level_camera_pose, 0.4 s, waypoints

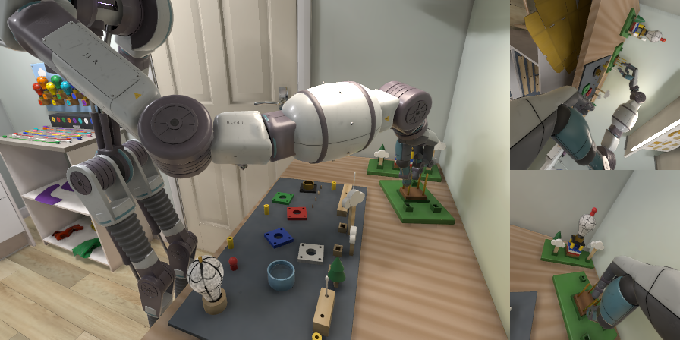R 395 326 638, 8 100 5, 85 -9 52, 8, tips 22 38 153, 24 78 155, 9 54 84. L -96 269 869, 10 -62 -77, -60 -66 45, 119, tips 21 14 152, 30 -130 154, 6 -130 154. Base. Camera 415, -3 40 92, 100 7 0
R599581410508600505585491552008t500500500i500500500m500500500 L476567467510438423440434545119t500500500i500500500m500500500 B500500500

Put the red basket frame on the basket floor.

R599573410508600505585491552009i500500499m500500507
